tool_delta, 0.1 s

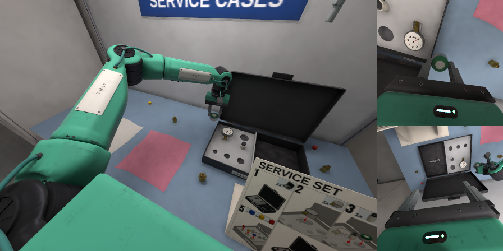R 381 14 354, 0 100 0, -90 0 43, 110. L 140 429 544, 0 100 1, -96 -1 30, 43. Base. Head 26 43. Camera 569, 0 69 73, 100 0 0

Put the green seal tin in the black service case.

R500500500 L504471502500500501495 B500500500 E500500
